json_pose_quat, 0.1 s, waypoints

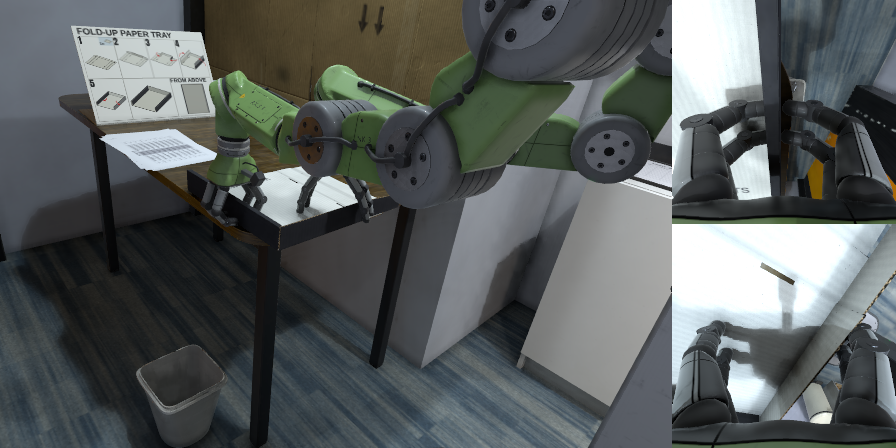R 537 -62 773, -9 -6 -99, -87 -49 10, 126, tips 18 -74 147, 18 74 147, -18 74 147, -18 -74 146. L 633 136 750, 1 0 -100, -1 100 0, 10, tips 19 6 130, 18 -20 130, -18 -20 130, -18 4 131. Base. Camera -82 590 1182, 61 -65 -44, -68 -72 12
{"right": {"position": [0.537, -0.062, 0.773], "rotation": [0.047, 0.862, -0.504, -0.023], "gripper": 0.126, "thumb": [0.018, -0.074, 0.147], "index": [0.018, 0.074, 0.147], "middle": [-0.018, 0.074, 0.147], "ring": [-0.018, -0.074, 0.146]}, "left": {"position": [0.633, 0.136, 0.750], "rotation": [0.003, -0.007, 1.000, 0.001], "gripper": 0.010, "thumb": [0.019, 0.006, 0.130], "index": [0.018, -0.020, 0.130], "middle": [-0.018, -0.020, 0.130], "ring": [-0.018, 0.004, 0.131]}, "base": [0.000, 0.000, 0.000]}

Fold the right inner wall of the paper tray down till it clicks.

{"right": {"position": [0.531, -0.065, 0.759], "rotation": [0.076, 0.860, -0.502, -0.044], "gripper": 0.117, "thumb": [0.019, -0.070, 0.148], "index": [0.018, 0.066, 0.150], "middle": [-0.018, 0.073, 0.147], "ring": [-0.018, -0.057, 0.152]}, "left": {"position": [0.632, 0.135, 0.745], "rotation": [-0.003, -0.007, 1.000, 0.001], "gripper": 0.000, "thumb": [0.018, -0.010, 0.117], "index": [0.018, 0.008, 0.112], "middle": [-0.018, 0.009, 0.111], "ring": [-0.018, -0.022, 0.108]}, "base": [-0.001, 0.000, 0.000]}
